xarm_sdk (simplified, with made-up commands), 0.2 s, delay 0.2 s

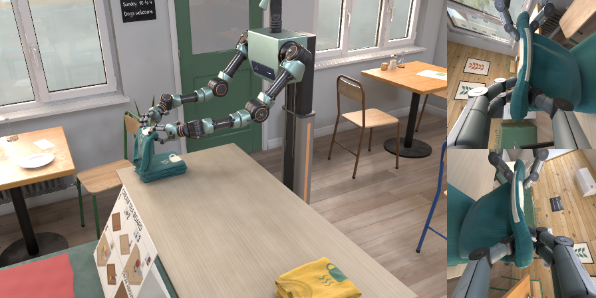R 778 -72 240, 73 64 -24, 31 0 95, 3, tips 0 -8 142, 12 12 146, -12 11 145. L 777 50 239, 73 -64 -24, -31 0 -95, 4, tips 0 8 142, 12 -13 146, -12 -13 146. Base. Camera 1238 1859 1035, -38 -82 -43, -90 44 -4
right.set_servo_cartesian([778.2, -72.0, 239.8, 104.0, -11.3, 128.6])
right.set_gripper_position(21)
right.move_thumb(0.0, -8.4, 142.4)
right.move_index(11.5, 12.4, 145.8)
right.move_middle(-11.5, 11.3, 145.3)
left.set_servo_cartesian([777.4, 50.3, 239.3, -104.1, -11.4, -128.1])
left.set_gripper_position(25)
left.move_thumb(0.0, 7.5, 142.2)
left.move_index(11.5, -13.3, 145.6)
left.move_middle(-11.5, -13.3, 145.7)
base.move(0.0, 0.0, 0.0)

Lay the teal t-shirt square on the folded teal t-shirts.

right.set_servo_cartesian([756.6, -73.1, 219.7, 103.9, -11.3, 128.7])
right.set_gripper_position(0)
right.move_thumb(0.0, 7.7, 133.9)
right.move_index(11.5, -3.7, 138.3)
right.move_middle(-11.5, -3.6, 139.0)
left.set_servo_cartesian([755.8, 49.4, 218.6, -104.0, -11.4, -128.2])
left.set_gripper_position(0)
left.move_thumb(0.0, -8.2, 133.8)
left.move_index(11.5, 2.2, 139.0)
left.move_middle(-11.5, 2.4, 138.9)
base.move(-0.1, 0.2, 0.0)
